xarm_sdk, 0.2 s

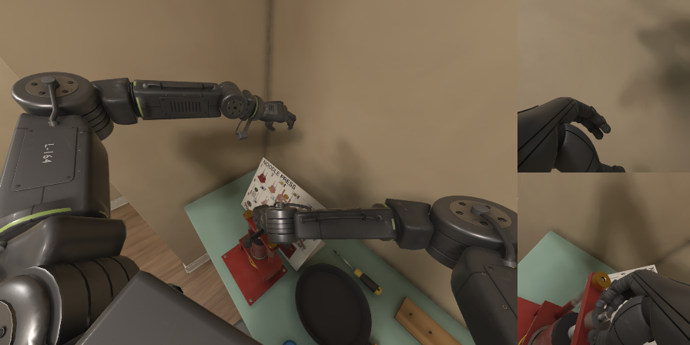R 379 142 288, 0 1 -100, 72 69 0, 21, tips 11 23 104, 20 58 105, 4 56 106, -9 35 48, -18 34 43. L 622 177 508, 62 -2 -79, -33 90 -27, 41, tips 12 -13 105, 20 -66 106, 5 -66 105, -8 -34 55, -18 -33 50. Base. Camera 130 34 798, 65 29 -70, 41 -91 0
right.set_servo_cartesian([379.1, 141.8, 287.9, 179.9, -0.4, 133.7])
right.set_gripper_position(223)
right.move_thumb(11.0, 23.2, 104.1)
right.move_index(19.6, 57.6, 104.8)
right.move_middle(4.5, 56.4, 105.5)
right.move_ring(-8.7, 34.7, 47.6)
right.move_little(-18.0, 34.4, 43.3)
left.set_servo_cartesian([621.7, 177.4, 508.0, -160.7, 33.5, -149.3])
left.set_gripper_position(430)
left.move_thumb(12.4, -12.6, 104.8)
left.move_index(19.5, -65.7, 105.5)
left.move_middle(5.5, -66.3, 105.4)
left.move_ring(-8.4, -33.6, 55.3)
left.move_little(-18.1, -32.5, 50.1)
base.move(0.0, 0.0, 0.0)

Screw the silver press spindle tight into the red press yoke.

right.set_servo_cartesian([380.4, 143.0, 288.2, 179.8, -0.3, 122.9])
right.set_gripper_position(65)
right.move_thumb(13.8, 37.3, 100.0)
right.move_index(19.0, 51.6, 103.5)
right.move_middle(5.0, 49.3, 102.6)
right.move_ring(-8.4, 34.4, 48.1)
right.move_little(-17.6, 34.4, 43.3)
left.set_servo_cartesian([621.8, 178.0, 507.4, -160.8, 33.5, -149.3])
left.set_gripper_position(427)
left.move_thumb(12.2, -13.0, 104.7)
left.move_index(19.5, -65.8, 105.5)
left.move_middle(5.4, -66.5, 105.3)
left.move_ring(-8.4, -33.6, 55.6)
left.move_little(-17.9, -33.0, 49.9)
